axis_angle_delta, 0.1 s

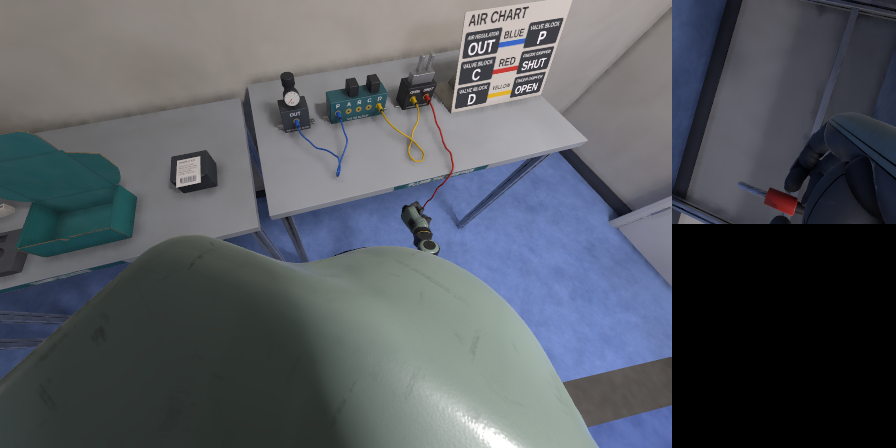R 692 4 601, 90 -16 -42, 16 99 -3, 14, tips 22 33 129, 23 80 130, 8 52 90, -13 48 80. Base. Camera 81 35 1468, 36 25 -90, 57 -82 0

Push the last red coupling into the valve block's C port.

position: 0.0 0.0 0.0; gripper: 1.2; thumb: 0.0 0.3 0.0; index: 0.0 -0.3 0.0; middle: 0.0 0.0 0.0; ring: 0.0 0.1 0.0
base: 0.0 0.0 0.0
